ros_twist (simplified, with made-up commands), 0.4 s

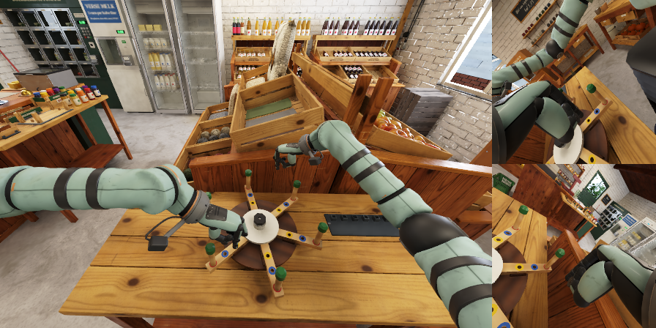R 620 -105 1024, 3 20 -98, 57 80 18, 0, tips 18 37 68, 14 42 105, 5 37 62. L 341 30 1029, -7 -18 -98, -6 98 -18, 0, tips 17 -37 68, 15 -40 104, 5 -37 62. Base. Head 1 32. Camera 133 2 1412, 79 1 -61, 1 -100 0

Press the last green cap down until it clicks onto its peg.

right_twist: {linear: {x: 0.065, y: 0.207, z: -0.027}, angular: {x: 0.00, y: 0.00, z: 0.00}}
right_gripper: {position: 0.000}
right_thumb: {thumb_x: 0.000, thumb_y: 0.000, thumb_z: 0.000}
right_index: {index_x: 0.000, index_y: 0.000, index_z: 0.000}
right_middle: {middle_x: 0.000, middle_y: 0.000, middle_z: 0.000}
left_twist: {linear: {x: -0.072, y: -0.208, z: -0.024}, angular: {x: 0.00, y: 0.00, z: -0.10}}
left_gripper: {position: 0.000}
left_thumb: {thumb_x: 0.000, thumb_y: 0.000, thumb_z: 0.000}
left_index: {index_x: 0.001, index_y: 0.002, index_z: 0.000}
left_middle: {middle_x: 0.000, middle_y: 0.000, middle_z: 0.000}
cmd_vel: {linear: {x: -0.001, y: 0.000}, angular: {z: 0.000}}
head: {pan: 0.00, tilt: 0.00}
